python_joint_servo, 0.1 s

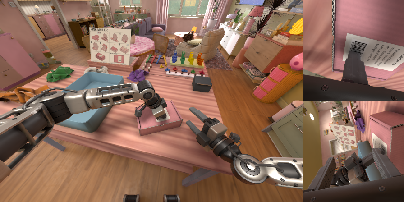R joints 52 74 -108 141 -59 -55 22, 369 -163 973, 90 41 -14, -13 -6 -99, 70. L joints 69 18 -86 91 71 -63 -2, 441 -62 884, 10 -41 -91, 97 25 0, 0. Torso joints 440. Base. Head 0 45. Camera 121 0 1316, 71 0 -71, 0 -100 0
right.servo_j([0.906, 1.293, -1.892, 2.459, -1.028, -0.957, 0.383])
right.gripper.move(0.070)
left.servo_j([1.197, 0.306, -1.496, 1.596, 1.234, -1.104, -0.043])
left.gripper.move(0.000)
torso.move(0.440)
base.move(0.000, 0.000, 0.000)
head.move(0.001, 0.787)

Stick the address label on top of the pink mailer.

right.servo_j([0.906, 1.291, -1.892, 2.453, -1.026, -0.956, 0.386])
left.servo_j([1.184, 0.300, -1.501, 1.574, 1.231, -1.091, -0.059])
head.move(0.002, 0.787)
